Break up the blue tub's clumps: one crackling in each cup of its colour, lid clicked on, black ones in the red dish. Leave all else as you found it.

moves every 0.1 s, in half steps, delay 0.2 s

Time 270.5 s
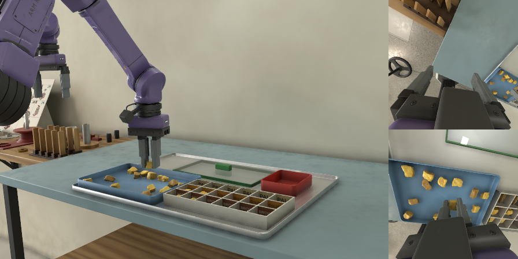C510 R474567502499600500595501469020e433451463 L388527572500600500595500469094e328465513

R609500401498524499500
R607500402501524498500
R607502400499524497500
R606506404499524497500
R593514416498520499500
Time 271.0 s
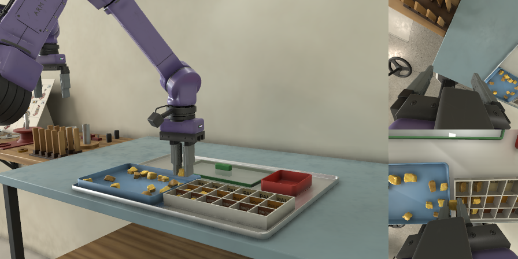C510 R498567480499600501588501452020e447452453 L388527572500600500595500469094e328465513

R574522432498516499500
R546518458
hold
hold
R501500498
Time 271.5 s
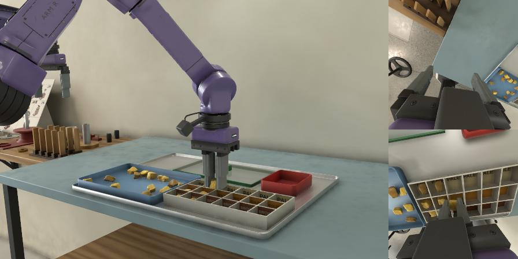C510 R513570466499600500582501442020e456456449 L388527572500600500595500469094e328465513

hold
hold
R500508500
R500514500500500500508
hold
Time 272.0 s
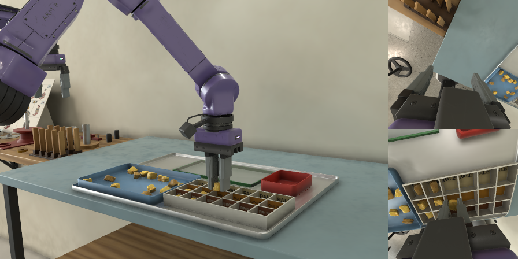C510 R514570465500600500581500442020e457456449 L388527572500600500595500469094e328465513

hold
hold
R497496503e495498507
R486478514e479488509
R473460530e461476513
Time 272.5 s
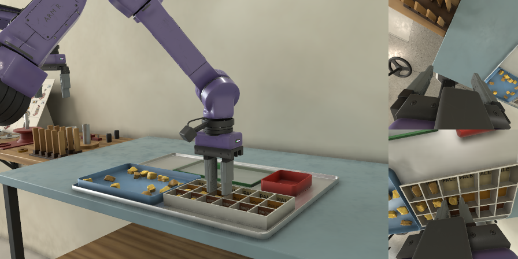C510 R514572465500600500581500442028e458457450 L388527572500600500595500469094e328465513

R450458558e446472522
R428468580e438476532
R416482594500498500500e437482540
R410494600500498500503e438490544
R409498602e440494545
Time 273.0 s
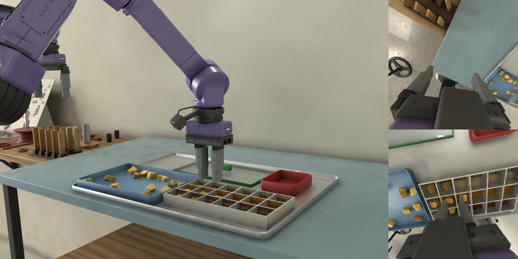C510 R508566473500600500581500442028e450453453 L388527572500600500595500469094e328465513

R409500602502498501500e441498546
R407500601
R407500601502498501503
R409500602
R408500604
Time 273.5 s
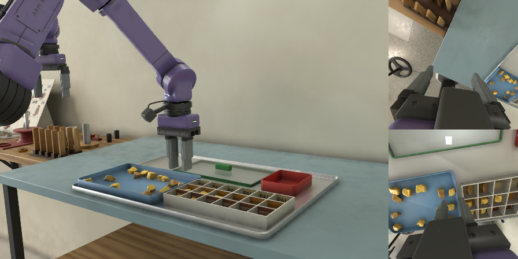C510 R488566495501600500582500443034e435452464 L388527572500600500595500469094e328465513

R409500602499498502500
R409500602499498502503
R408500604
R409500602502498501500
R417500592502498501500
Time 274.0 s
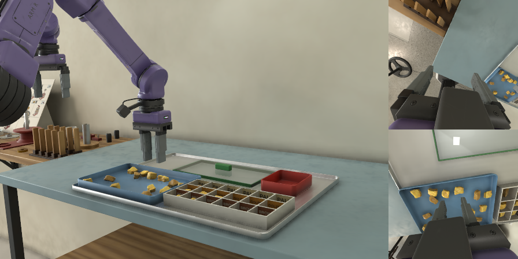C510 R470566516500600499583499444037e425455473 L388527572500600500595500469094e328465513

R429500578
R453500550
R475500527
hold
hold
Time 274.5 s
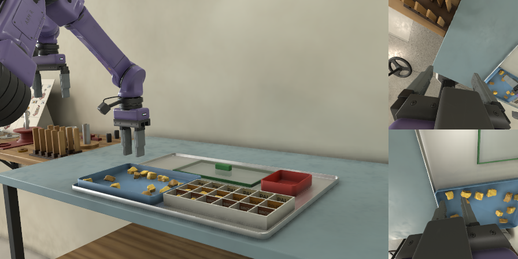C510 R456566532500600500583500444037e418459478 L388527572500600500595500469094e328465513

hold
hold
R500526500500498500503
R501552498e506524524
R501568498
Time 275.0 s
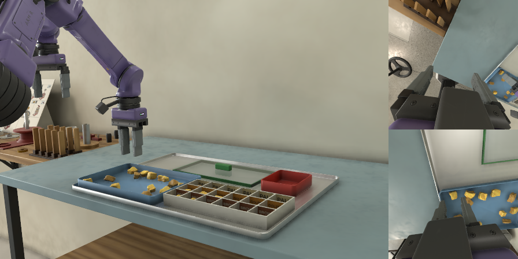C510 R455566533500600500583500444038e418459478 L388527572500600500595500469094e328465513

R501566498500500500497
R500548500
R500530500
R500514500500500500497
hold
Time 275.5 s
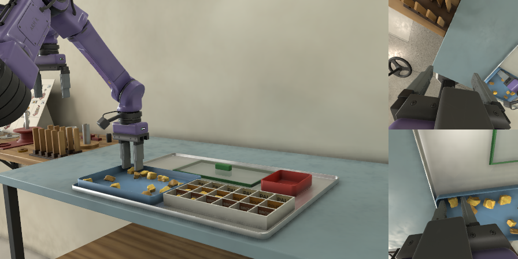C510 R455577533500600500583500445037e420464483 L388527572500600500595500469094e328465513

R500500500500500500497
hold
R500500500500500500497
hold
R500500500500500500497
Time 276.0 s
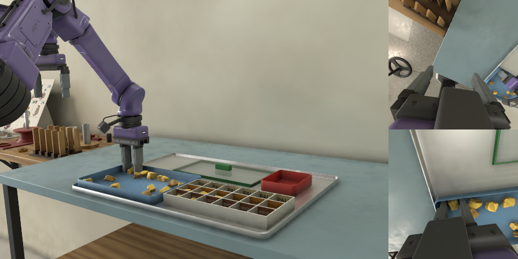C510 R455578533500600500583500445028e420465484 L388527572500600500595500469094e328465513

hold
R500500500500500500497
hold
R498500499500500500497
hold
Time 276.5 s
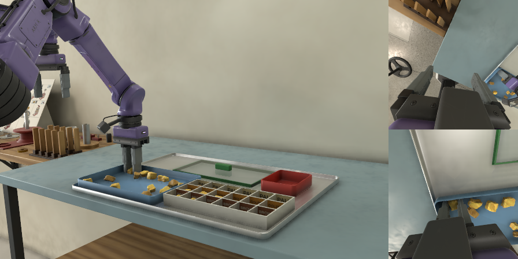C510 R455578533500600500583500445022e421465484 L388527572500600500595500469094e328465513

R498500499500500500497
R500494500
R501472498
R505448493
R523438468
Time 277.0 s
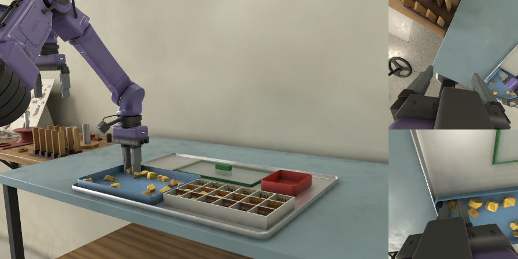C510 R455578533500600500583500445020e420465483 L388527572500600500595500469094e328465513

R544442436
R563462409500502500500
R573480395
R576494392e537470454
R577498390500502500500e540476458
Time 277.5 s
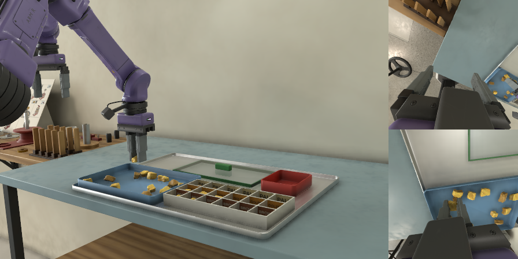C510 R464568521500600500583500444020e423456474 L388527572500600500595500469094e328465513

R578500388
R576500388
R576500388498502499500
R578500388
R578500388498502499500
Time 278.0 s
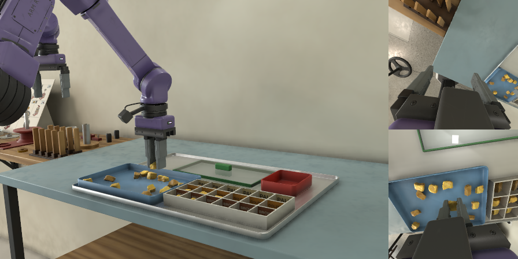C510 R479567498500600501583501444020e433451464 L388527572500600500595500469094e328465513

R578500388
R578500388500502500500
R578500388
R578502388498502499500
R577506390498502499500
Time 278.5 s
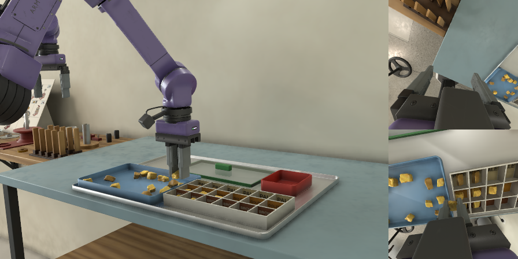C510 R495567476499600501582501443020e444450453 L388527572500600500595500469094e328465513

R567514404
R554520422
R534518451
R516510474
hold
